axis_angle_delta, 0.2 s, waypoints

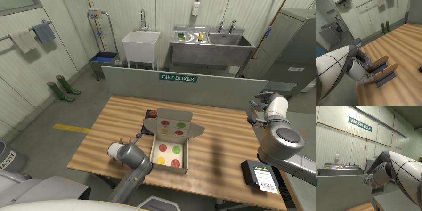R 609 -306 405, 81 14 -57, 56 -48 67, 5, tips 16 35 135, 17 66 136, 7 47 80, -11 44 71. L 352 280 115, 26 3 -97, -2 -100 -3, 23, tips 15 -31 134, 25 -70 135, 6 -71 135, -11 -71 131. Camera 130 17 779, 66 17 -73, 24 -97 0

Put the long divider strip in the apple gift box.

right position: 0.0 0.0 0.0; gripper: 0.6; thumb: 0.0 0.0 0.0; index: 0.0 0.0 0.0; middle: 0.0 0.0 0.0; ring: 0.0 0.0 0.0
left position: 0.1 0.0 -0.5; thumb: 0.0 0.0 0.0; index: 0.0 0.0 0.0; middle: 0.0 0.0 0.0; ring: 0.0 0.0 0.0
